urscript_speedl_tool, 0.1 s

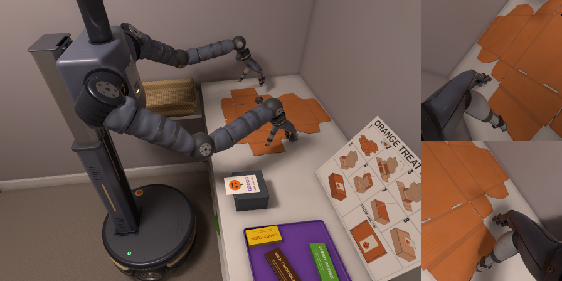R 269 765 840, -12 99 -6, 87 14 47, 96, tips 15 -12 123, 21 106 124, 4 106 125, -13 107 122, -28 104 102. L 198 732 1285, -13 99 2, -97 -13 20, 96, tips 15 12 123, 21 -106 124, 4 -106 125, -13 -107 122, -28 -104 102. Base. Camera 1602, -2 67 74, 100 3 0

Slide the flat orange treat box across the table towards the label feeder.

speedl(in_tool([0.000, 0.000, 0.000, 0.00, 0.00, 0.00]), a=5) # right
rq_move(0) # right
set_thumb([0.000, 0.000, 0.000]) # right
set_index([0.000, 0.000, 0.000]) # right
set_middle([0.000, 0.000, 0.000]) # right
set_ring([0.000, 0.000, 0.000]) # right
set_little([0.000, 0.000, 0.000]) # right
speedl(in_tool([-0.020, -0.017, 0.134, 0.00, 0.00, 0.00]), a=5) # left
rq_move(0) # left
set_thumb([0.000, 0.000, 0.000]) # left
set_index([0.000, 0.000, 0.000]) # left
set_middle([0.000, 0.000, 0.000]) # left
set_ring([0.000, 0.000, 0.000]) # left
set_little([0.000, 0.000, 0.000]) # left
set_base([0.000, 0.000, 0.00])
